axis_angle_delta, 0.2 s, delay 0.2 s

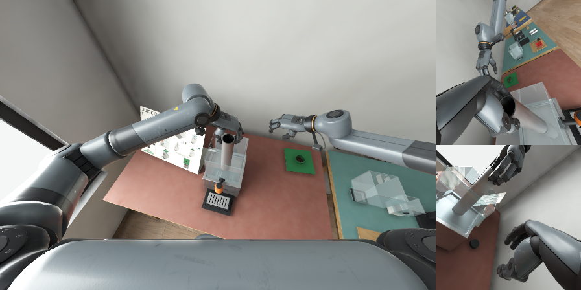R 557 -272 320, 31 7 -95, 47 86 21, 44, tips 16 16 124, 26 77 125, 6 77 125, -13 40 66. L 478 -40 369, 1 1 -100, -13 99 1, 41, tips 18 -17 124, 26 -76 125, 6 -74 125, -14 -43 56. Base. Head 0 55. Camera 122 0 842, 57 0 -82, 0 -100 0

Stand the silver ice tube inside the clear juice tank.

right position: 0.0 0.0 0.0; gripper: 4.4; thumb: 0.0 0.0 0.0; index: 0.0 0.0 0.0; middle: 0.0 0.0 0.0; ring: 0.0 0.0 0.0
left position: 0.2 0.1 0.0; rotation: 0.00 0.01 -1.00 50.8; gripper: 2.6; thumb: 0.0 -1.5 -0.3; index: -0.1 0.9 -0.1; middle: 0.0 0.8 -0.2; ring: 0.0 0.0 0.0
base: 0.0 0.0 0.0
